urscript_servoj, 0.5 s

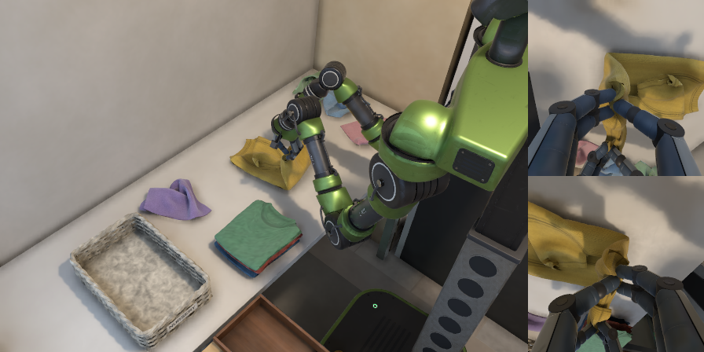R joints -6 15 115 20 -95 168, 543 -117 961, -8 11 -99, -88 -48 2, 0, tips 0 -4 141, 12 8 144, -12 6 144. L joints -28 18 112 -13 -93 -149, 534 -12 961, -2 -16 -99, 100 8 -4, 0, tips 0 5 141, 12 -8 144, -12 -8 144. Torso joints 597. Base. Camera -124 953 2050, 43 -55 -72, -78 -62 1
servoj([-0.1073, 0.2693, 2.0137, 0.3477, -1.6652, 2.9400]) # right
rq_move(255) # right
set_thumb([0.000, -0.004, 0.141]) # right
set_index([0.012, 0.008, 0.144]) # right
set_middle([-0.012, 0.006, 0.144]) # right
servoj([-0.4827, 0.3088, 1.9560, -0.2312, -1.6202, -2.6054]) # left
rq_move(255) # left
set_thumb([0.000, 0.005, 0.141]) # left
set_index([0.012, -0.008, 0.144]) # left
set_middle([-0.012, -0.008, 0.144]) # left
set_torso([0.597])
set_base([0.000, 0.000, 0.0000])

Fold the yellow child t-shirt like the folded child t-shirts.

servoj([-0.0982, 0.4241, 1.7789, 0.3644, -1.6302, 2.9164]) # right
set_thumb([0.000, 0.016, 0.129]) # right
set_index([0.012, -0.011, 0.135]) # right
set_middle([-0.012, -0.011, 0.135]) # right
servoj([-0.4082, 0.4542, 1.7380, -0.1659, -1.5920, -2.6442]) # left
set_thumb([0.000, -0.014, 0.129]) # left
set_index([0.012, 0.011, 0.134]) # left
set_middle([-0.012, 0.010, 0.135]) # left
set_base([0.000, 0.000, 0.0002])
